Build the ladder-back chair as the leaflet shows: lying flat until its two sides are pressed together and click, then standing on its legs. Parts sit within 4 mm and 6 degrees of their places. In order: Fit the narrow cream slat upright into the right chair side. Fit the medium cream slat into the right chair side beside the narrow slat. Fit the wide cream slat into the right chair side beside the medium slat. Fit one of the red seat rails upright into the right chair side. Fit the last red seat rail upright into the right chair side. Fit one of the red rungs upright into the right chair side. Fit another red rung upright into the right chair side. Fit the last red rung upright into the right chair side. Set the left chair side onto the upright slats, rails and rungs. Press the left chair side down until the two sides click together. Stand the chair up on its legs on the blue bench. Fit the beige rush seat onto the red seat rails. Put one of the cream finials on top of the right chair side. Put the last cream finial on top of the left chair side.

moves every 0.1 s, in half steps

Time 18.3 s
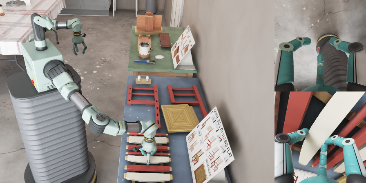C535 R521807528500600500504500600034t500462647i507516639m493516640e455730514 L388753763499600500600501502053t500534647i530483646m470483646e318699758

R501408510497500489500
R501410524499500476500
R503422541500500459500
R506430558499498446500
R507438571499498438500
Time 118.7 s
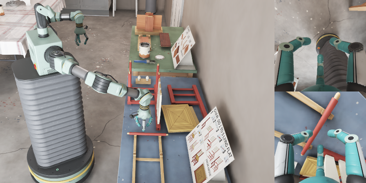C535 R516796584500600501503499600043t500471646i526514647m475515646e455705566 L385753809499600500600501497053t500534647i530483646m470483646e314699808

hold
hold
hold
hold
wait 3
R496522501
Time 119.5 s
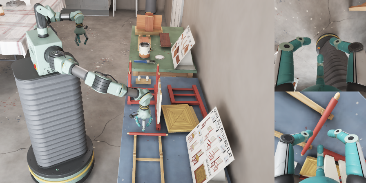C535 R516796584500600501504499600043t500471646i526514647m475515646e455705566 L384753809500600500600500497053t500534647i530483646m470483646e314699807

R496546501
R496558501499498501500
R500548500
R499538501
R497530500
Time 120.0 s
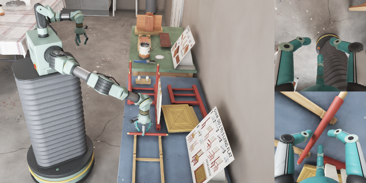C535 R516807584500600500503500600043t500471646i526514647m475515646e457710570 L385753810499600500600501497053t500534647i530483646m470483646e314699807

R496520498
hold
hold
hold
Rt500504500i496498500m503498500
Rt500512500i489494500m510494500
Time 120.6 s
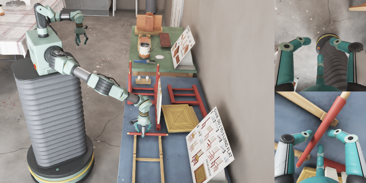C535 R516809584500600500503500600039t500473646i524514647m476514646e457712571 L384753810500600500600500497053t500534647i530483646m470483646e314699808

Rm510494500
Rt500510500i491495500m510494500
Rt500501498i499499498m501499498
Rt500503497i496497496m502498497
Rt500506495i494496494m504496495
